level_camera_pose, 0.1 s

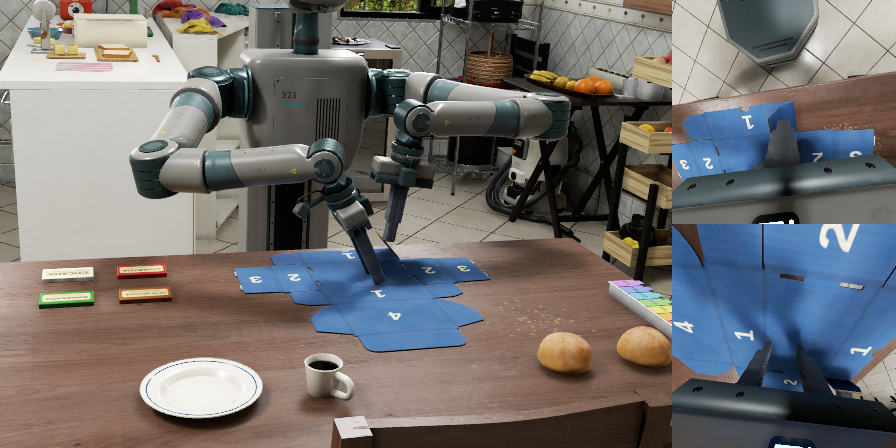R 110 653 1653, 42 90 11, -25 0 97, 46. L 148 624 1802, -13 99 -4, 96 14 25, 0. Base. Camera 672, 2 32 95, 100 -5 0
R528663663542590511475500597046 L537656700487599496596514525000 B500500500

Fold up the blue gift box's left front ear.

R528668663541591510475500597046 L547653702499600500597501525000
